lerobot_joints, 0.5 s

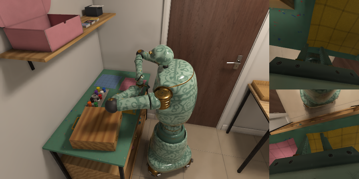R joints 105 32 -115 136 -130 86 -100, 326 -119 808, -1 -2 -100, -1 100 -2, 40. L joints 101 25 -109 132 103 -91 137, 326 75 814, -1 -1 -100, 2 -100 1, 37. Torso joints 235. Base. Camera 62 998 1750, 22 -77 -60, -97 -25 -2
{"right_j1.pos": 105.4, "right_j2.pos": 31.8, "right_j3.pos": -115.2, "right_j4.pos": 136.2, "right_j5.pos": -130.5, "right_j6.pos": 86.5, "right_j7.pos": -99.7, "right_grip.pos": 36, "left_j1.pos": 101.0, "left_j2.pos": 25.1, "left_j3.pos": -108.6, "left_j4.pos": 132.3, "left_j5.pos": 103.0, "left_j6.pos": -91.0, "left_j7.pos": 137.1, "left_grip.pos": 34, "t1.pos": 234.5, "forward.pos": 0.0, "left.pos": 0.0, "turn_left.pos": 0.0}

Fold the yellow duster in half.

{"right_j1.pos": 104.2, "right_j2.pos": 31.5, "right_j3.pos": -116.3, "right_j4.pos": 135.6, "right_j5.pos": -132.1, "right_j6.pos": 85.8, "right_j7.pos": -99.2, "right_grip.pos": 33, "left_j1.pos": 98.7, "left_j2.pos": 25.0, "left_j3.pos": -108.8, "left_j4.pos": 131.2, "left_j5.pos": 101.2, "left_j6.pos": -91.4, "left_j7.pos": 136.7, "left_grip.pos": 34, "t1.pos": 234.5, "forward.pos": -0.1, "left.pos": -0.2, "turn_left.pos": 0.0}
